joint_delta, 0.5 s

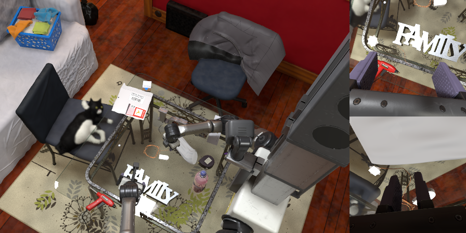R joints 34 31 -46 96 -135 99 159, 498 -199 784, 0 0 -100, -90 44 0, 24. L joints 119 45 -131 114 -77 29 153, 525 157 1031, 29 -49 -82, -96 -15 -24, 94. Torso joints 331. Base. Camera 192 546 2482, 19 -47 -86, -89 -46 6

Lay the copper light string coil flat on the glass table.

R497492495485490488500500
